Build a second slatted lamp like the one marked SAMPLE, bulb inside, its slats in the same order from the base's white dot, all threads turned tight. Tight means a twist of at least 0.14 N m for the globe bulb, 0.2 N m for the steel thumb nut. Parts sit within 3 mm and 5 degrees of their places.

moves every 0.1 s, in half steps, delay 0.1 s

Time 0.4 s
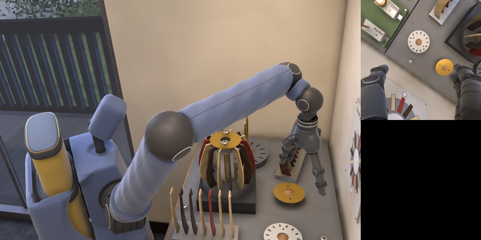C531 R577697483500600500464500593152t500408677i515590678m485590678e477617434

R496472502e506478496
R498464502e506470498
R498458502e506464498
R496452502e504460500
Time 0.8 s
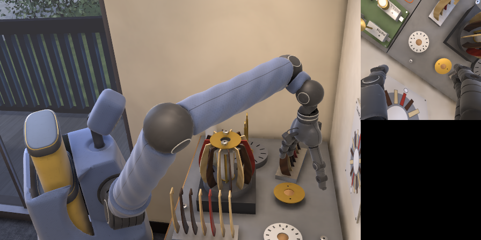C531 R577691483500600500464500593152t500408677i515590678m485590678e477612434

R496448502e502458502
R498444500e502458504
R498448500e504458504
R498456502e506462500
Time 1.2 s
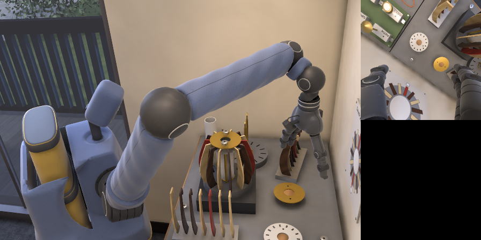C531 R577680483500600500464500593152t500408677i515590678m485590678e476602435

R498458502e506464498
R496456502e504462498
R496454502e504462498
R496458502e506464496
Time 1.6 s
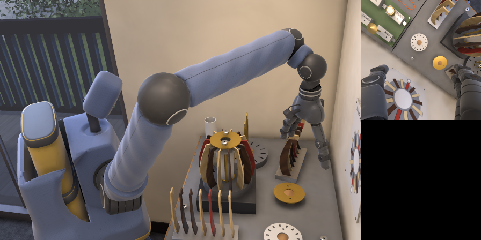C531 R577671483499600500464500593152t500408677i515590678m485590678e476593435

R498456500e506462498
R498458500e506462498
R496454502e504460498
R496456502e506462496
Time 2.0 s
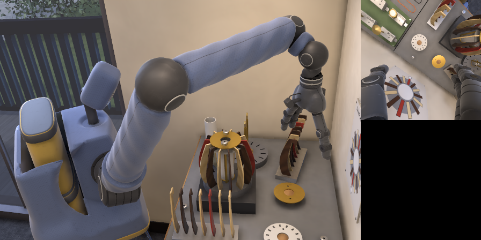C531 R577662483499600500464500593152t500408677i515590678m485590678e476584435

R496452502e506460498
R498454502e506460498
R498452502e506460500
R496454502e506462498
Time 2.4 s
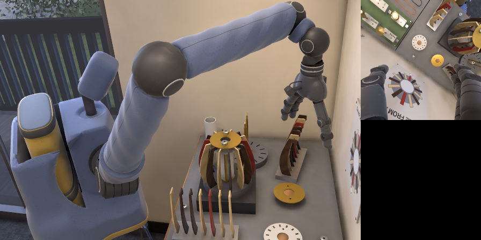C531 R577653483500600500464500593152t500408677i515590678m485590678e476575435

R496456502e504462498
R496458502e506462498
R496454502e506460500
R498454502e506462498
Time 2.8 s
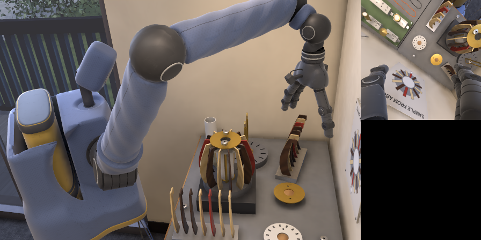C531 R577644483499600500464500593152t500408677i515590678m485590678e476566435

R498456500e506462496
R496454500e506460498
R496452502e504460500
R496454502e504462500
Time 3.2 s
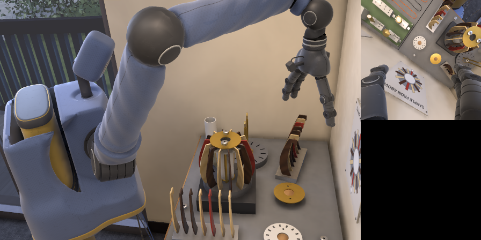C531 R577634483499600500464500593152t500408677i515590678m485590678e476556435

R496458502e506464498
R496458502e506464498
R498458502e506464498
R496458502e506464498
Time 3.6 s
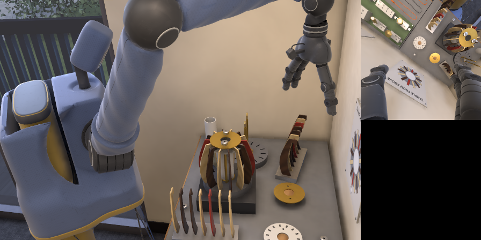C531 R577626483500600500464500593152t500408677i515590678m485590678e476548435

R496458502e506464498
R496456502e506462498
R496454502e506462498
R496454502e506462498
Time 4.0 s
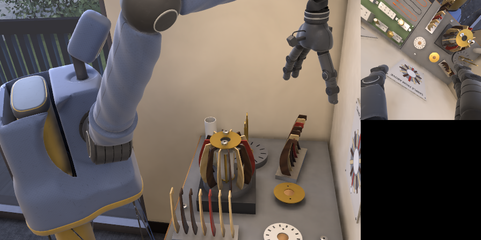C531 R577617483500600500464500593152t500408677i515590678m485590678e476539435

R496458502e506462498
R496456502e506460500
R496456502e506462498
R496456502e506462498
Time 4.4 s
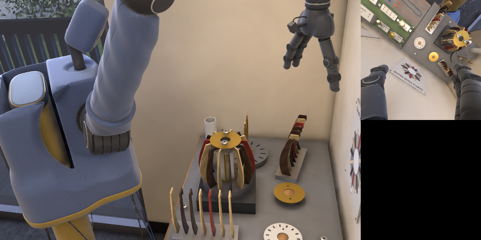C531 R577608483499600500464500593152t500408677i515590678m485590678e476530435

R496458502e508464496
R496462502e508466492
R496470500e508470490
R496478500e508480494
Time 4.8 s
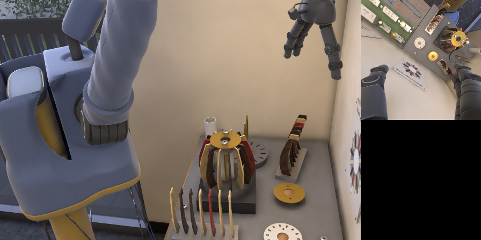C531 R577600483500600500464500593152t500408677i515590678m485590678e476521434

R496484502e506490498
hold
hold
R496494502
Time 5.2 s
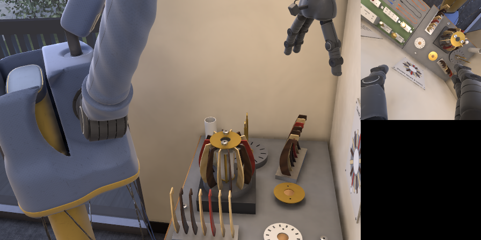C531 R577598483500600500464500593152t500408677i515590678m485590678e477518433

hold
hold
hold
R496492502
R496482502e506490498
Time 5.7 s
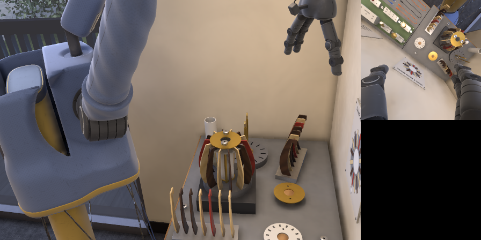C531 R577598483500600500464500593152t500408677i515590678m485590678e476518434

R496470502e506476496
R496460502e506464496
R496452502e506460502
R496444502e504456506
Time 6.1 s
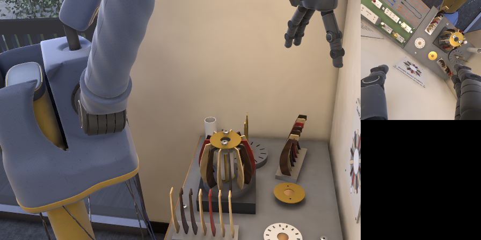C531 R577591483500600500464500593152t500408677i515590678m485590678e476513434

R496444502e504456504
R496452502e506460500
R496456502e506462498
R496456502e506462500
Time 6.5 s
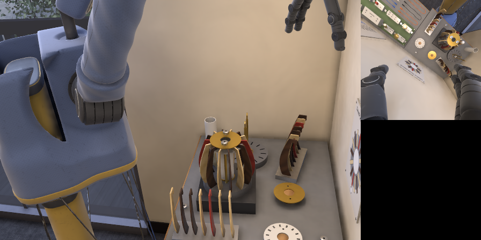C531 R577581483500600500464500593152t500408677i515590678m485590678e476503435

R496454502e506462500
R496454502e506462500
R496458502e508464498
R498452504e506464496
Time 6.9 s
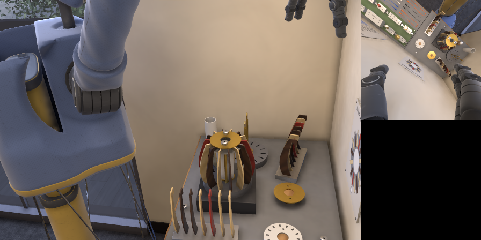C531 R577573483499600499464500593152t500408677i515590678m485590678e476494435

R494498500500500500500
hold
hold
R496496502
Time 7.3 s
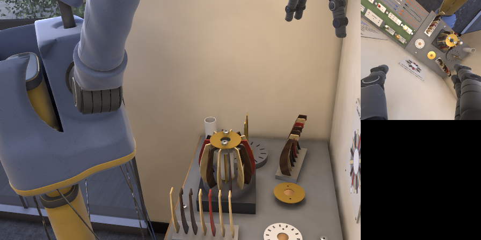C531 R577574483499600500464500593152t500408677i515590678m485590678e476494435

hold
R496500502
R496512502e508518502
R496530502e508536504
R496540502e506546504
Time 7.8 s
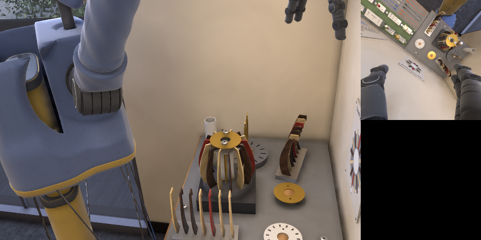C531 R577576483499600499464500593152t500408677i515590678m485590678e476495434

R498536502e506542502
R496526502e506532500
Re506518500
hold
